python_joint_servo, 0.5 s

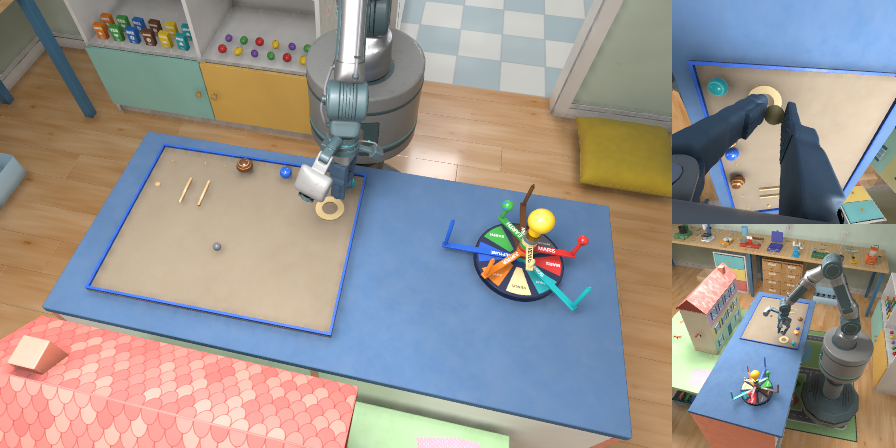R joints -6 21 126 -7 26 114, 484 31 118, 13 -4 -99, 97 -20 14, 22. Torso joints 120. Base. Camera 1154 190 1009, -54 -14 -83, -22 97 -1
arm.servo_j([-0.100, 0.363, 2.192, -0.129, 0.460, 1.987])
arm.gripper.move(0.022)
torso.move(0.120)
base.move(0.000, 0.000, 0.000)

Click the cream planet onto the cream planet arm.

arm.servo_j([-0.327, 0.426, 2.013, -0.041, 0.562, 1.769])
arm.gripper.move(0.012)
